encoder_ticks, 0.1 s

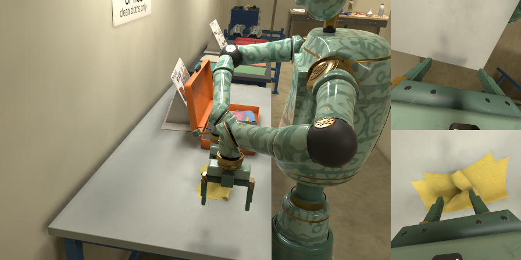R joints 88 -3 -124 91 -116 66 -103, 347 40 52, 1 1 -100, 6 -100 -1, 60. L joints 41 86 -64 133 95 -87 -13, 278 361 139, 0 0 -100, -100 -4 0, 110. Torso joints 429. Base. Camera 225 1215 726, 16 -90 -40, -98 -19 5
3045,2017,637,3085,724,2797,878,60,2515,3029,1319,3567,3124,1058,1905,110,429,0,0,2048

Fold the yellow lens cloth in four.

3055,2019,643,3081,738,2803,862,60,2515,3030,1319,3567,3123,1059,1905,110,428,0,0,2048
